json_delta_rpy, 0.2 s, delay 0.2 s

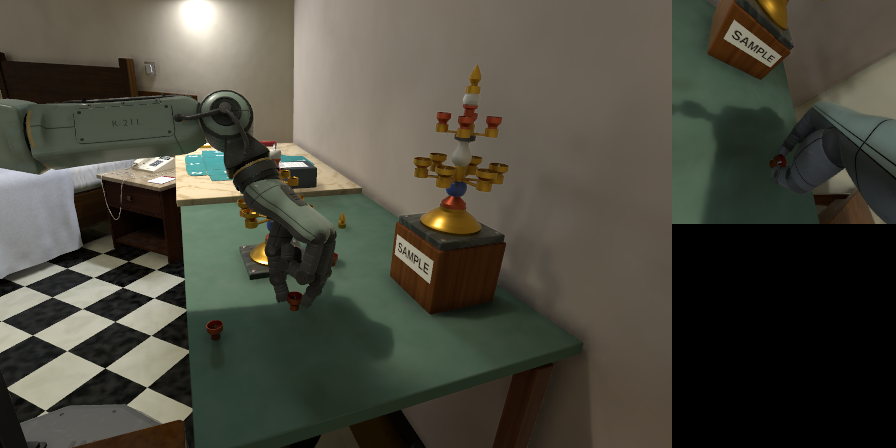R 487 -19 67, -9 -23 -97, 93 -36 -1, 7, tips 19 36 148, 22 72 150, 8 52 80, -13 49 71. Base. Camera 493 -496 366, 9 93 -37, 100 -8 5

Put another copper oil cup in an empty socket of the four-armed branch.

{"arm": {"position": {"x": 6.0, "y": 35.8, "z": 29.0}, "rotation": {"roll": 0.7, "pitch": 0.2, "yaw": 3.1}, "grip": 0.00, "middle": {"middle_x": 0.0, "middle_y": 1.2, "middle_z": -1.0}, "ring": {"ring_x": 0.0, "ring_y": 0.8, "ring_z": -1.6}}}
